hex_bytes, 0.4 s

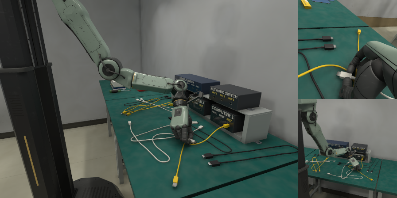R 176 411 656, 31 94 -14, -46 1 -89, 1, tips 22 42 128, 24 72 130, 8 53 77, -13 50 68. Base. Camera 1211, -1 30 95, 100 2 0

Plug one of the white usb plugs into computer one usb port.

8708197858337FC777FFF8008008008008008008008187F88008187F9800800800
